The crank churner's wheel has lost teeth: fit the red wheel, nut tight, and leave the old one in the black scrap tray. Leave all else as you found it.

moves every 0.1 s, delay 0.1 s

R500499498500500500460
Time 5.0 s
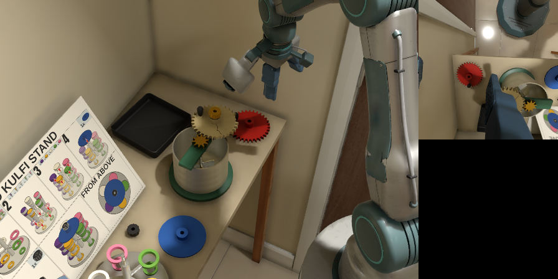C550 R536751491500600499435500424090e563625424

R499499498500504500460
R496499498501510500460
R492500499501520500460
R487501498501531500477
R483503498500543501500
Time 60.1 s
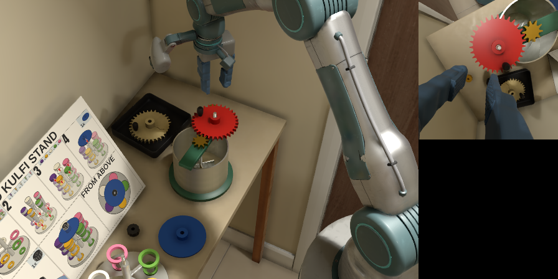C550 R498761510500600499411499455035e541648443

R500542533501486500500
R500550525501489500500
R500554520501491500500
R500552517502492501500
R500543512502494501500
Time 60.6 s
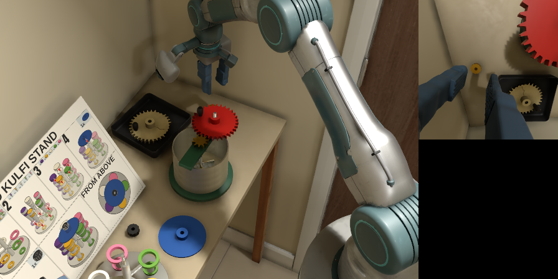C550 R498784525500600499423500436035e537670457

R500532508501496500500
R500519504501498500500
R500510501
R500502499
hold
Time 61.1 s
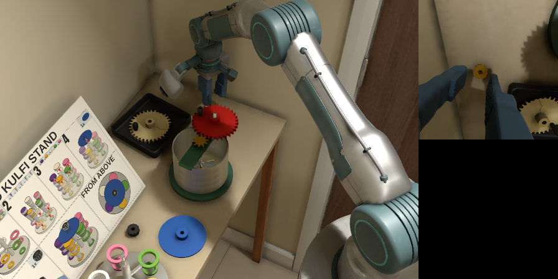C550 R498797529500600500426500432035e536678461

hold
hold
R500501498
R501504498
R501511498
R502517499
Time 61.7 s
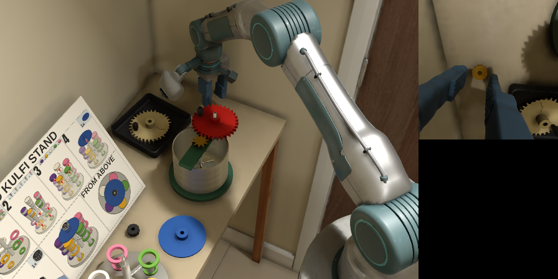C550 R498798529500600500426500433035e536679461

R502521499
R501519499
R501513499
R501507499
R501502499
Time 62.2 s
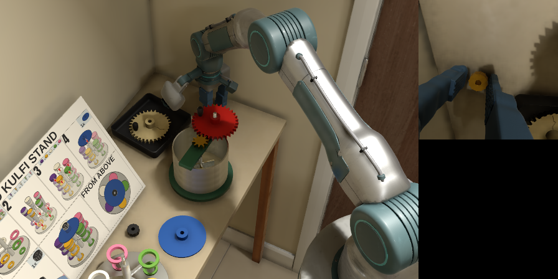C550 R499808529500600500426500433035e535685463

hold
hold
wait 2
R500498499500500500465
hold
hold
